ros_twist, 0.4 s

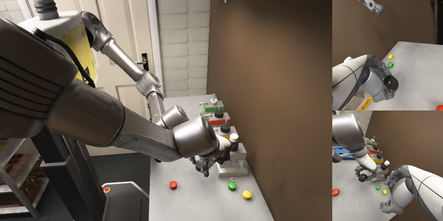R 552 -341 1100, 0 0 -100, 71 71 0, 52, tips 13 16 134, 26 85 135, 7 85 135, -11 44 71. L 548 -200 944, 0 0 -100, -93 37 0, 37, tips 14 -23 134, 26 -76 135, 7 -76 135, -11 -44 66. Base. Camera 431 -769 1615, -1 82 -57, 100 -3 -7

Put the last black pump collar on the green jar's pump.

right_twist: {linear: {x: 0.000, y: 0.000, z: 0.000}, angular: {x: 0.00, y: 0.00, z: 0.00}}
right_gripper: {position: 0.052}
right_thumb: {thumb_x: 0.000, thumb_y: 0.000, thumb_z: 0.000}
right_index: {index_x: 0.000, index_y: 0.000, index_z: 0.000}
right_middle: {middle_x: 0.000, middle_y: 0.000, middle_z: 0.000}
right_ring: {ring_x: 0.000, ring_y: 0.000, ring_z: 0.000}
left_twist: {linear: {x: 0.039, y: 0.110, z: 0.189}, angular: {x: 0.00, y: -0.01, z: 0.56}}
left_gripper: {position: 0.022}
left_thumb: {thumb_x: 0.000, thumb_y: -0.007, thumb_z: -0.002}
left_index: {index_x: 0.000, index_y: 0.000, index_z: 0.000}
left_middle: {middle_x: 0.000, middle_y: 0.003, middle_z: -0.001}
left_ring: {ring_x: 0.000, ring_y: -0.003, ring_z: -0.009}
cmd_vel: {linear: {x: 0.000, y: 0.000}, angular: {z: 0.000}}
